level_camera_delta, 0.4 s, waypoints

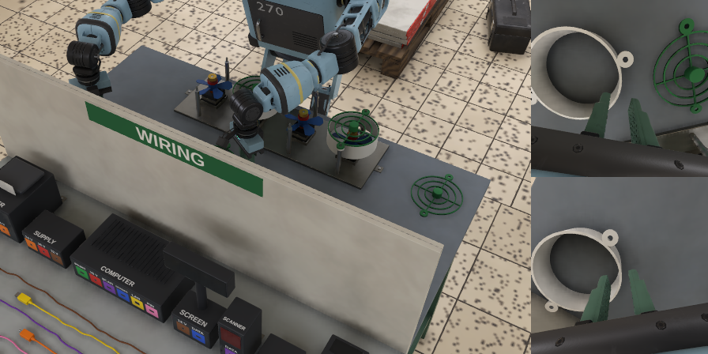R -497 1345 1536, 1 100 0, 92 0 40, 26. L -37 1344 1320, 0 100 0, -49 0 87, 26. Base. Camera 1445, 1 73 69, 100 -1 0

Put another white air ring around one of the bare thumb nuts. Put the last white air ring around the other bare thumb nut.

R501563499501499501500 L500563500
